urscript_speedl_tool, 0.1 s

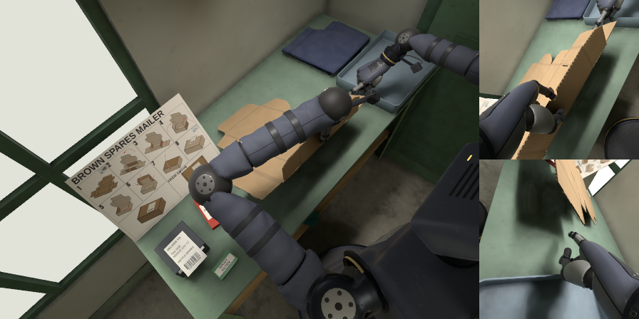R 358 874 766, 0 100 0, -97 0 -25, 0, tips 26 84 87, 27 144 97, 5 40 64, -10 38 59, -21 38 54. L 130 697 451, 7 97 -25, 26 -26 -93, 26, tips 18 -51 119, 20 -67 124, 1 -116 127, -12 -49 120, -27 -54 109. Camera 1712, -12 86 50, 99 14 0

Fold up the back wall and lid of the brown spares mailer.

speedl(in_tool([0.000, -0.004, 0.003, 0.00, 0.00, 0.00]), a=5) # right
rq_move(255) # right
set_thumb([0.000, 0.000, 0.000]) # right
set_index([0.000, 0.000, 0.000]) # right
set_middle([0.000, 0.000, 0.000]) # right
set_ring([0.000, 0.000, 0.000]) # right
set_little([0.000, 0.000, 0.000]) # right
speedl(in_tool([0.000, 0.014, 0.000, 0.00, -0.13, 0.43]), a=5) # left
rq_move(225) # left
set_thumb([0.000, 0.000, 0.000]) # left
set_index([0.000, 0.000, 0.000]) # left
set_middle([0.000, 0.000, 0.000]) # left
set_ring([0.000, 0.000, 0.000]) # left
set_little([0.000, 0.000, 0.000]) # left
